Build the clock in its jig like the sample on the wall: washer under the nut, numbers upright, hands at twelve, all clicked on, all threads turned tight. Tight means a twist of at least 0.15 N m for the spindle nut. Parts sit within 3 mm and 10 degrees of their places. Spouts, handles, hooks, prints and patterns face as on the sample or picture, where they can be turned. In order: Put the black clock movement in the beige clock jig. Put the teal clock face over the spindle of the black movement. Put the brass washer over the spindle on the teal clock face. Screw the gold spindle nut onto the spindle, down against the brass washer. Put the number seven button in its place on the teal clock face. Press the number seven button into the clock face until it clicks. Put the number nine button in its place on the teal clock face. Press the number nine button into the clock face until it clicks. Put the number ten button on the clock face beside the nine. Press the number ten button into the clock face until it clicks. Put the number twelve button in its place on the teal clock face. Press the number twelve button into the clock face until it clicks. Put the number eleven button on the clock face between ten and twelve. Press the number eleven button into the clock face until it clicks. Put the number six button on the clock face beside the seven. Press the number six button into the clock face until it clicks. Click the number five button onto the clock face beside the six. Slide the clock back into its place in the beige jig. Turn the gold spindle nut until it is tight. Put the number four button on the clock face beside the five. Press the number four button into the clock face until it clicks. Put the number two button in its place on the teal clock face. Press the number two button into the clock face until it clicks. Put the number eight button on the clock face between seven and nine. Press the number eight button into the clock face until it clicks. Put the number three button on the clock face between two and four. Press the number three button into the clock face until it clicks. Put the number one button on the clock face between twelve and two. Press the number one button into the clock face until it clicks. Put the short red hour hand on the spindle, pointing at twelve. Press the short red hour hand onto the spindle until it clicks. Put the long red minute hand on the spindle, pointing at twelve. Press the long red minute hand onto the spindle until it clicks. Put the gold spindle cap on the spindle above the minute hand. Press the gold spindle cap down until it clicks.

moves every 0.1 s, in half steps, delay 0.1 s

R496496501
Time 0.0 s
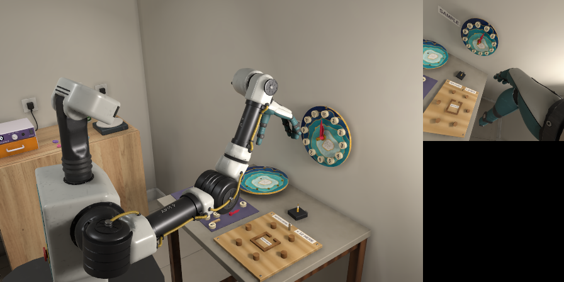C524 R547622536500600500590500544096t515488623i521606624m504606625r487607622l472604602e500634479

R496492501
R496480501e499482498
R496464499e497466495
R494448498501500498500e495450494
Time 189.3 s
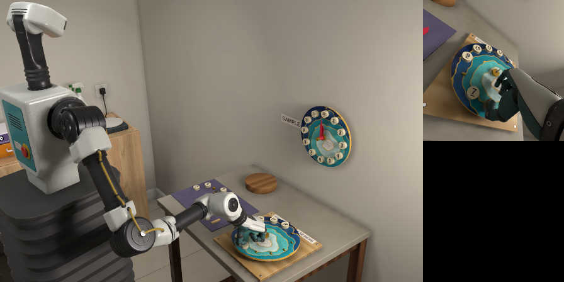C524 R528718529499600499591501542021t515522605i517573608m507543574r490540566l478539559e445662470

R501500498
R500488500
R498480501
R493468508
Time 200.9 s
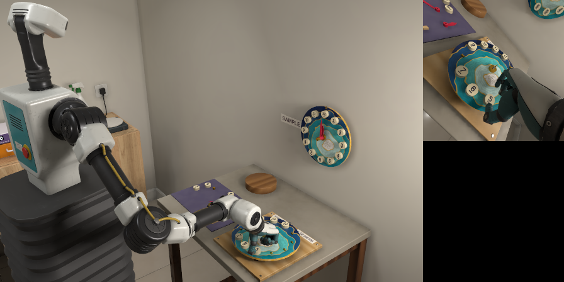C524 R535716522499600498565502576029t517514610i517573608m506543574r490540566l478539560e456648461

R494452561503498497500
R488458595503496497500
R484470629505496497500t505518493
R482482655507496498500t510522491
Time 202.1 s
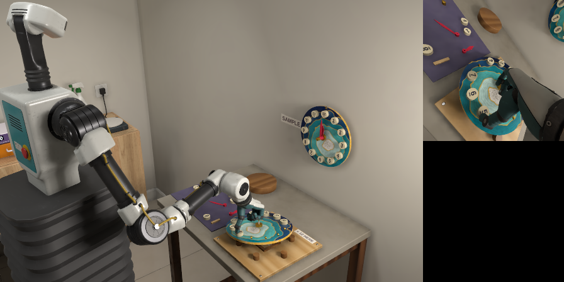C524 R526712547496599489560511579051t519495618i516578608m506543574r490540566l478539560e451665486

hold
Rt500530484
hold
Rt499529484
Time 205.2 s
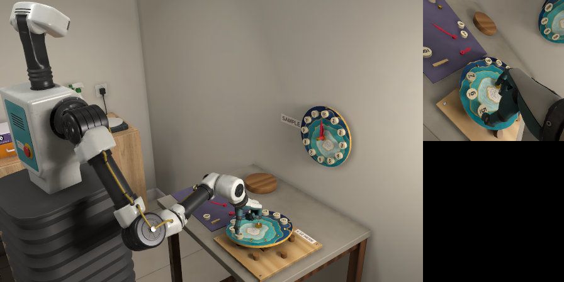C524 R525708545501600495564503576049t514497620i516578608m506543574r490540566l478539560e449663476

R496480499502506494500
hold
hold
hold
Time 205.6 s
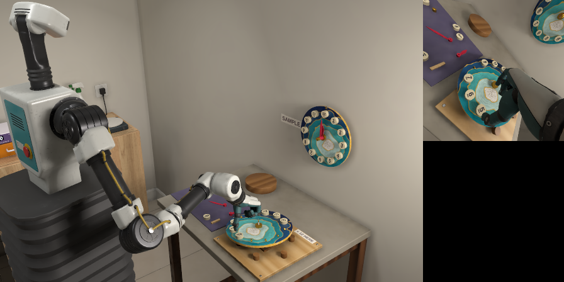C524 R524706545503600496566501575049t514497620i516578608m506543574r490540566l478539560e448663474

hold
hold
R510490509499510498500t501508497i501495500
R525484520499520498500t502521487
R541486531497530495500t502520486i501495500
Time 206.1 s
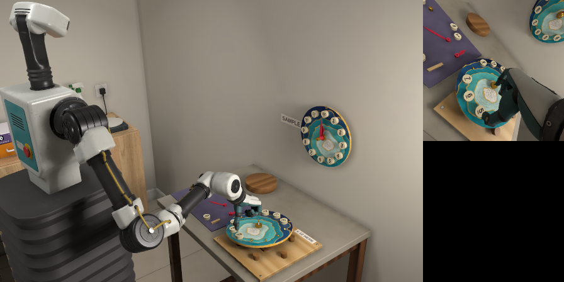C524 R527705546504600496571500570038t515506617i516575608m506543574r490540566l478539560e448664479

R550494536495534494500t501514489i500497500
R546498535495532494500t500500501
R537498530495526494500t500502500i501494499m501500498r500500499l501500499
R520498517497516497500t500501499i500499500m501500500r500501500l501500500
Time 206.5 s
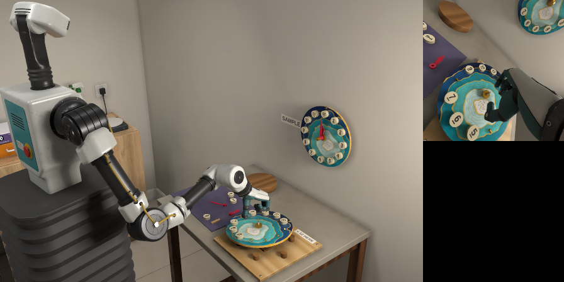C524 R536705553506600492584500554025t516517610i517571608m506543574r490540566l479539560e449669496

R505498506t501507496i501495499m500500498r500501499l500500499
Rt501503498i500502500m500500501r500500501l500500501
hold
hold
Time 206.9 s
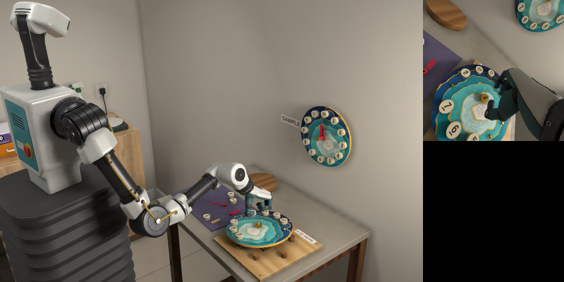C524 R537705553506599491586500551019t517522606i517570607m506543574r490540566l479539560e449669499

hold
R498512499
R499530498
R499546496
R502552494
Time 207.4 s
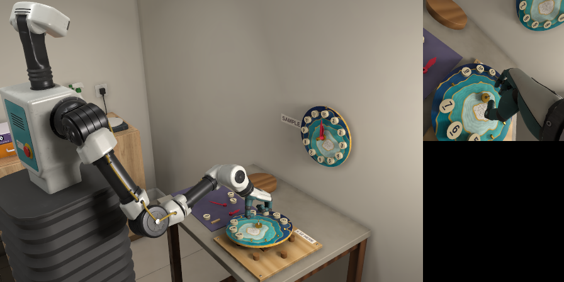C524 R537709553506599491586500551020t517522606i517571607m506543574r490540566l479539560e448670499

R501548496
R499536496
R498518499
R498504499
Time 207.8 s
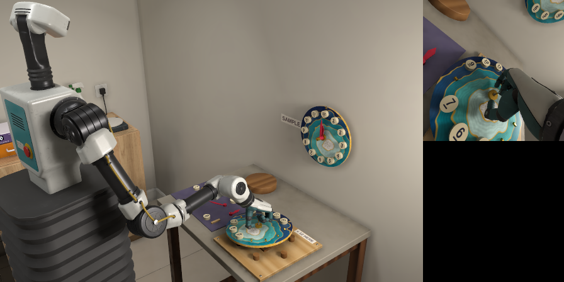C524 R538718552506599491586500551020t517522606i517571607m506543574r490540566l479539560e447670500

hold
Ri499501501
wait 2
Rt500505500i500495500
hold
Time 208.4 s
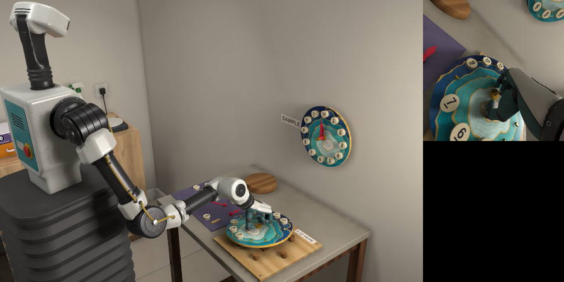C524 R538718552506599491586500551019t517523606i517571608m506543574r490540566l479539560e447670500

Ri501495500
Rt500502500i500495500
R498498501t500497500i501495500
Ri501495500
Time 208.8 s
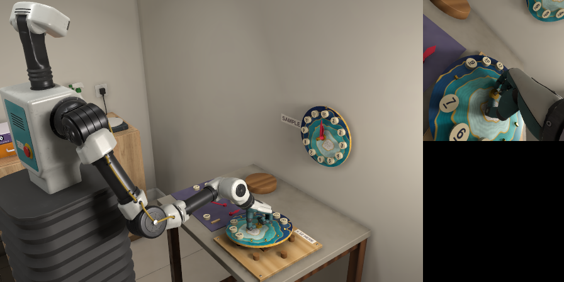C524 R538718552506599491586500551013t517526606i517565608m506543574r490540566l479539560e447670500

Rt500501499i500498499l500500499
Rt501508498i501494497m500500498r500500498l500500498
Rt501513496i502490495m500500497r500500497l501500497
Rt501513495i502488494m500500497
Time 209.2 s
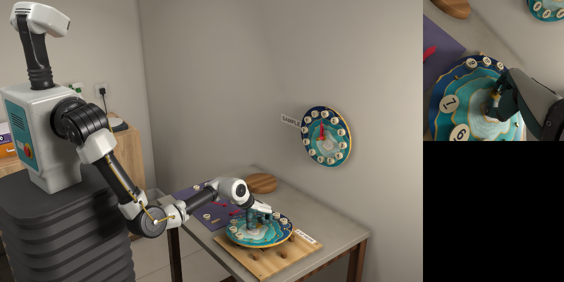C524 R538718552506599491586500551011t518527606i518563607m506543573r490540565l478539558e447670500

Rt501513495i502487494m500500497r500500497l501501497
Rt501513495i502487494m500500497r500500497
Rm500500497l501500498
Rt500511496i502488495m500500497r500500497l500500498
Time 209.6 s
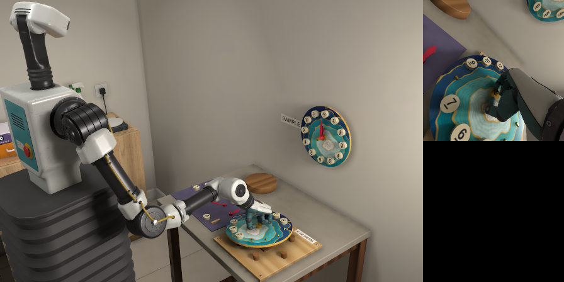C524 R537718552506599491586499551008t518529606i518563607m506543569r490540561l479540555e447670500

Rt500508497i502490496m500500497l500500498
Rt499508497m500500497r500501497l500500498
R501498498m500500497r500501497l500501498
R499498496502498501500t499504498i501493497m500500497l500501498
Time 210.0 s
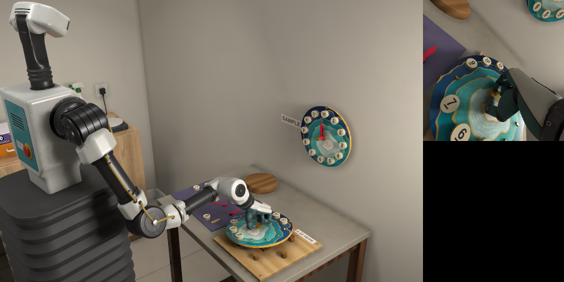C524 R538718552506599491586499551009t518529607i518563608m507543565r490541558l479540553e447670500

R500496492503494503500t499506497i501492496m500501498r500501498
R502496488506490506500t499507496i501490495r500501499l500501499
R505494483508486507500t499509496i502489495m500501499
R506494479512484508500t499510495i502488494m500501499r499502499
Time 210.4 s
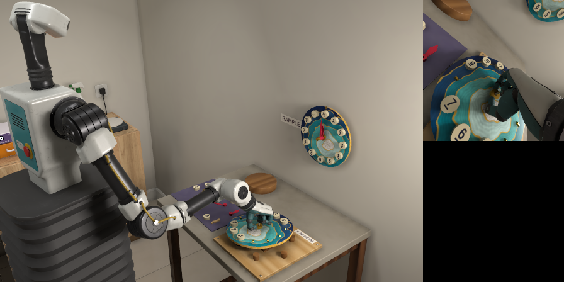C524 R538718550503600495583500556009t518530606i518563608m506544563r490542556l478541551e449669495

R507494477510482507500t500512494i503487493
R509494478505480504500i502487493
R508494480501480502500
R508494480500480500500
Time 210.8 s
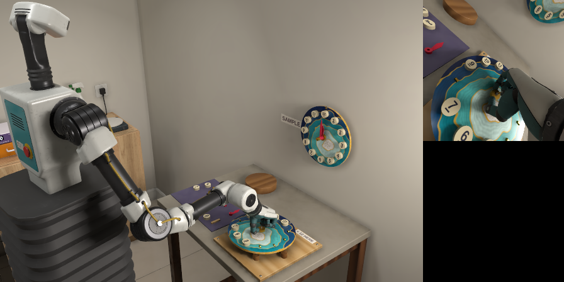C524 R539718545500600500575500567008t518530606i518562607m506545562r490543556l478541551e453665488

R510494480500480500500
R510494480500482500500
R510494482501484498500
R508494486501486498500
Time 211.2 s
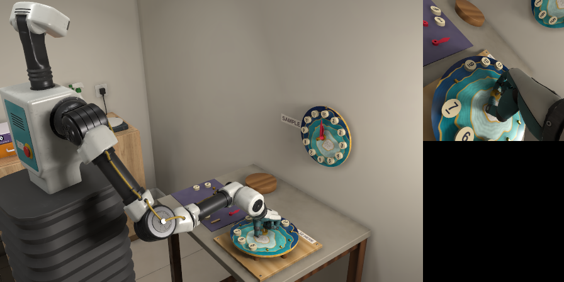C524 R541718542500600500565500576008t518531606i518562607m506545562r490543556l478541551e457661484

R507494490501490498500
R506494494498494499500
R504494493498496499500
hold
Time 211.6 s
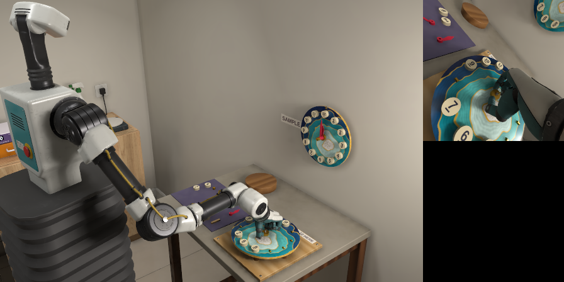C524 R542718541499600500561500579008t519531606i518562607m506545562r490543556l478541551e458660483

hold
R504494495
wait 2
R504494495499490498500t499512494i503486493
R504496493499476498500i503486492
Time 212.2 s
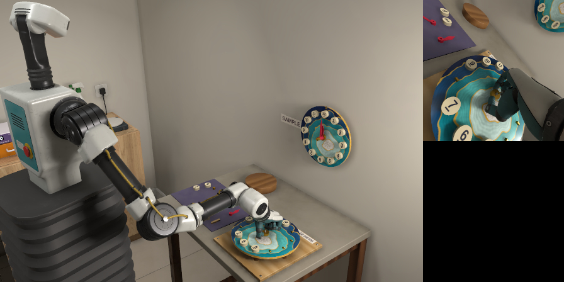C524 R542718541500600501559500581008t519531606i518562608m506545562r490543556l478541551e459660483

R502496492498460499500
R500498492498450499500
R500498492500440500500
R500498492500436500500t495512493
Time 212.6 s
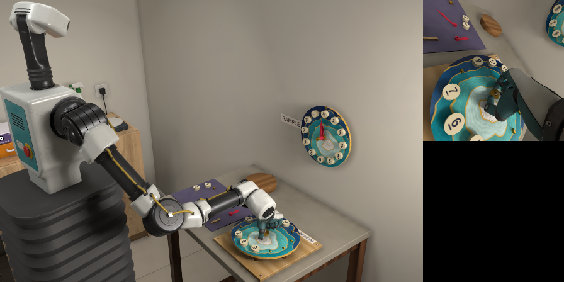C524 R542718541500600500531500595007t523531606i518562607m506545562r490543556l478541551e464656486

R500498492500434500500
R500498492498438499500
R500498492498448499500
R500496492498460499500
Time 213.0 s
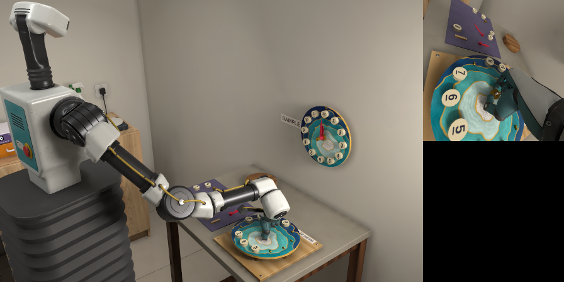C524 R542718540500600501492500600006t524532605i518563607m506545562r490543556l478541551e472651496

hold
R500496494498490499500t492510494i503484492
hold
hold
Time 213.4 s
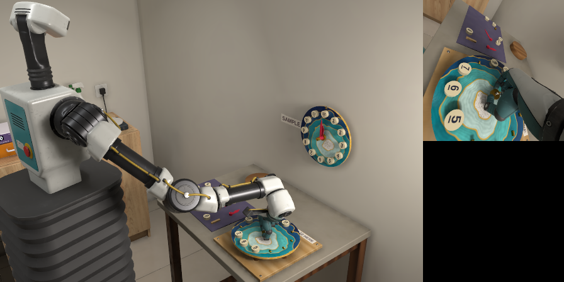C524 R542718540500600501483499599007t523532606i518563607m506545562r490543556l478541551e474650499

hold
R502498492498510499500
R505498491498524499500t492510494
R505498491498538499500
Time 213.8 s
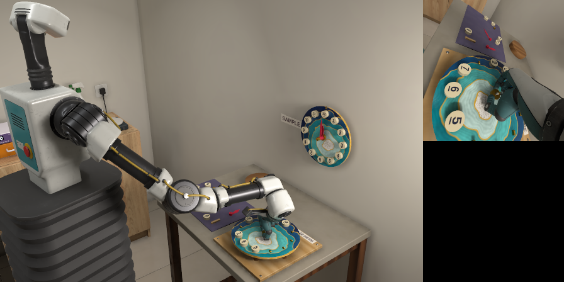C524 R541718540500600500490500600007t521532606i518563607m506545562r490543556l478541551e473651497

R507498490498542499500
R507498490501532498500
R509498490499518498500
R510500488499508498500
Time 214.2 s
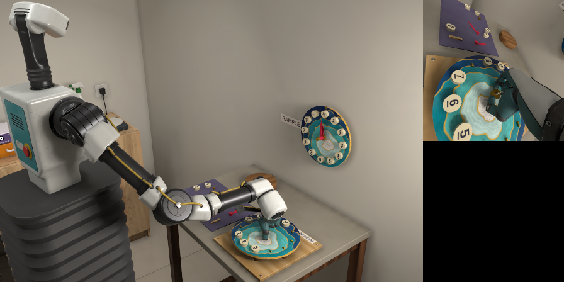C524 R541718540499600501511499599007t518532606i519562607m506546562r490543556l478541551e469654490

R510500488499504498500
hold
Rt501512494i502486493
hold
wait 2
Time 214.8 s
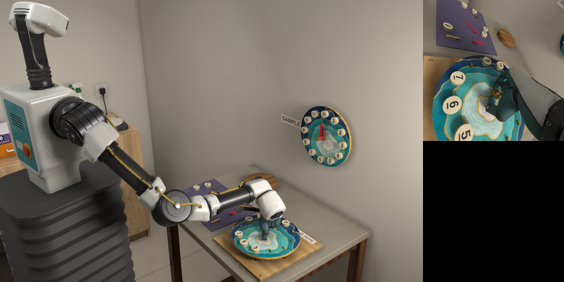C524 R541718540499600501512499599007t520532606i519562607m506546562r490543556l478541551e468654490

R506498495t499506497i500492497
R501496502t499500500i500499500
R501496504498504499500t500498500i500502500
R503496505500508500500t500495501i500504500
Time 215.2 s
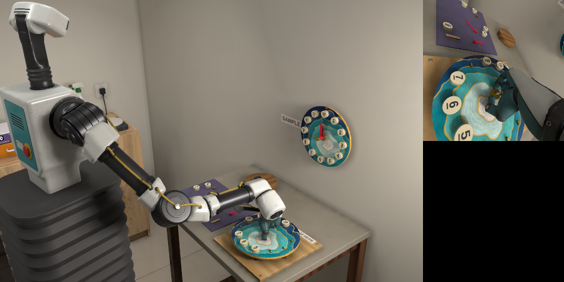C524 R542718540500600500513500599008t520531606i519564607m506545562r490543556l478541551e468654490

R503496503500524500500t499492501i499507500m500500502r500499502l500500502
R501496502500544500500t497492501i498507500m500499507r501497503l500499504
R498496501500564500500t496494500i498506500m500498508r500499505l500499503
R496496501500576500500t496496499i498503500m500498508r500499503l501498505
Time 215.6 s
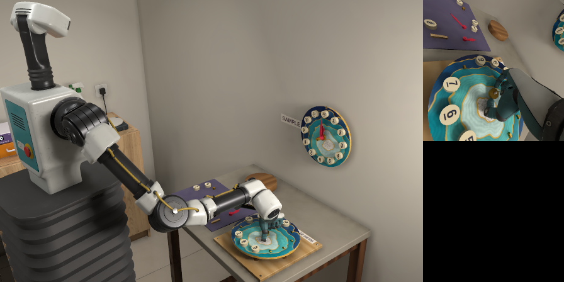C524 R543718540500600500540500592020t518522607i517571607m506544568r490541559l478541554e463657485

R496496501500580500500m500500505r500500502l501500503
R498498499500584500500t500501500i499500501m500500503r500501504l500500503
R498498501498586499500t501503500i500498500r500501504l500500502
R498498501498590499500i500498500m500500501
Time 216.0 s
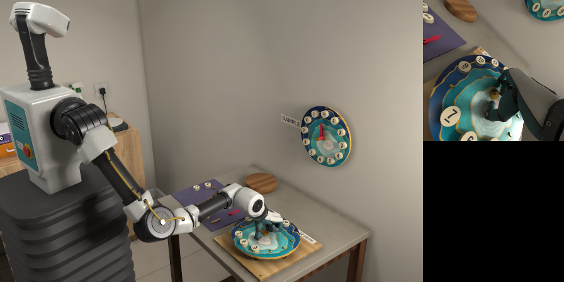C524 R542718540499600500583500556021t516522606i517572608m506543573r490542563l478540558e454664486

R496498501498596499500i500498500r500500502
R498498499498594499500r500499501l501500501
R498498501498586499500
R498498501500564500500r500499501l501499501
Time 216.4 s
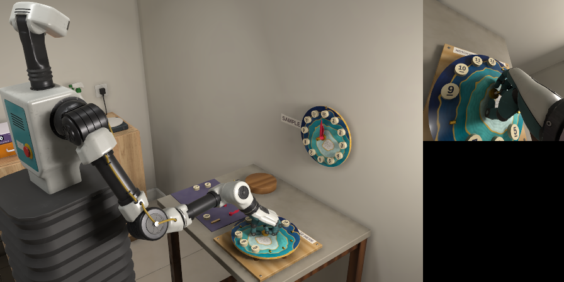C524 R542718540500600500600500497018t517524606i517570608m506543574r490541565l479540559e448669498

R498498501500540500500
R498498499498520499500
hold
hold
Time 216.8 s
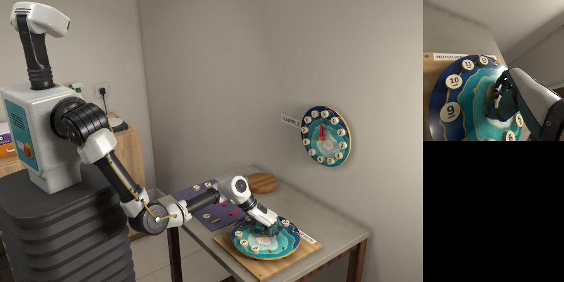C524 R542718540501600500598499478018t517524606i517570607m506543574r490540566l479539560e448670503

Ri500501500
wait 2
R498498501504500501500t501505500i501496500
R496498499506500500500
Ri500496500
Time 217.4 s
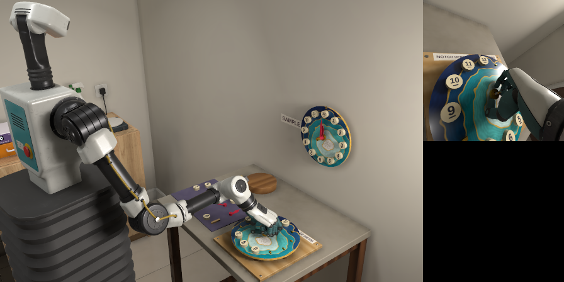C524 R542718540500600502598500478013t517527606i518567607m506544574r490540566l479539560e448670502

Rt500501500i500496500
Rt500497500i499500500
R499498502500498500500t500503498i501495498m500500499r500500499l500501499
R499498502500486500500t501509496i502490495m500500497r500500497l500500497
R498498499501472498500t501514495i502486494l501500497
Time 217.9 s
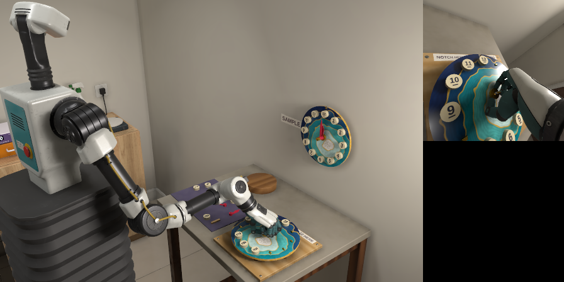C524 R542718540500600503598500479012t517528606i518565607m506543573r490540566l479539559e448670501

R498498499501452498500m500500497r500500497l501500497
R498498499501438498500t500514495i503486494m500500497r500500497l501501497
R500498500499426498500t499514494i503485493m500500497
R500498500499422498500t499515494m500500497r500500497l500500498
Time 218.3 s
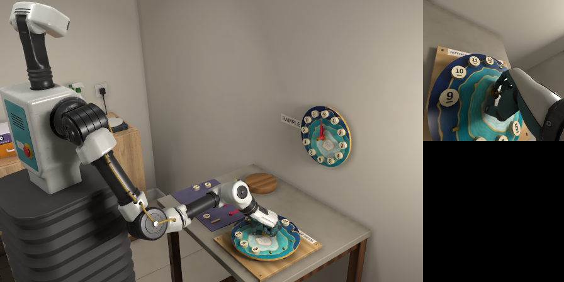C524 R542718540501600503599499514009t519530606i518564607m506544569r490540562l479540555e449668491

R499498502501420498500m500500497r500500497l500500498
R499498502501418498500
R499498502501414498500i503485493m500500497r500501497l500501498
R499498502501416498500
